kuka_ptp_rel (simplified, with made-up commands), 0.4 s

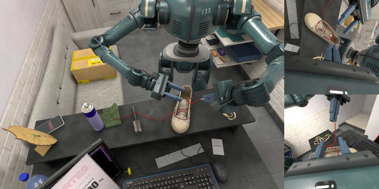R joints 71 48 -80 105 -43 33 -64, 465 -16 167, 9 95 -29, 99 -10 -2, 44. L joints 84 26 -70 65 -61 102 -17, 497 86 195, -41 -51 -75, -75 -28 60, 2. Torso joints 486. Base. Camera 951 -30 785, -59 -19 -79, -20 98 -9

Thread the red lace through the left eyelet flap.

L: PTP_REL {A1 -5.15, A2 -1.54, A3 1.50, A4 -7.26, A5 7.55, A6 1.58, A7 3.37}
L: GRIP(0.0)
